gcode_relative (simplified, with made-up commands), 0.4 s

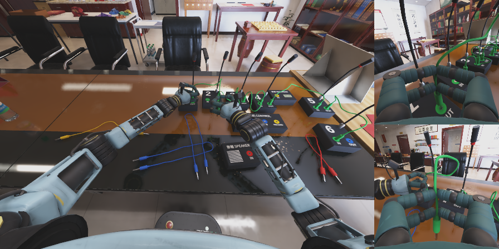R 598 -100 163, 88 46 -10, 46 -89 0, 0, tips 19 -8 110, 19 8 110, -19 9 109, -19 -8 109. L 723 3 126, 79 -61 -3, -61 -78 -13, 0, tips 19 6 109, 19 -7 109, -19 -8 110, -19 7 109. Base. Head 4 50. Camera 130 5 528, 64 5 -77, 7 -100 0

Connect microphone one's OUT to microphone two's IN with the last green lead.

T1 G91 G1 X-0.4 Y-0.1 Z0.4
T2 G91 G1 X-0.8 Y-1.7 Z-21.0
T2 M100 (thumb) 0.0 -0.8 -1.4
T2 M100 (index) 0.0 2.1 -1.3
T2 M100 (middle) 0.0 1.6 -1.6
T2 M100 (ring) 0.0 -1.8 -0.7
